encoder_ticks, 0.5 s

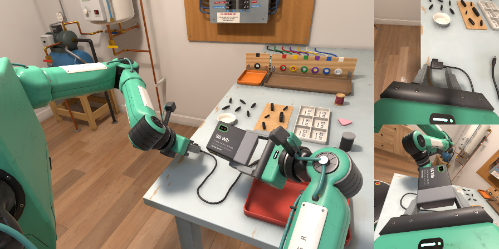R joints 36 31 -22 100 -69 84 -94, 552 -111 139, -18 94 -28, 75 32 58, 75. L joints 76 27 -99 127 -149 110 117, 513 104 28, 67 27 -69, 37 -93 0, 46. Torso joints 520. Camera 245 -489 527, 35 77 -54, 88 -47 -10
2455,2396,1798,3181,1267,3005,979,75,2911,2354,927,3488,349,3301,3382,46,520

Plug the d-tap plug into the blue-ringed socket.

2455,2395,1799,3181,1270,3004,981,65,2948,2357,876,3469,364,3253,3409,46,520
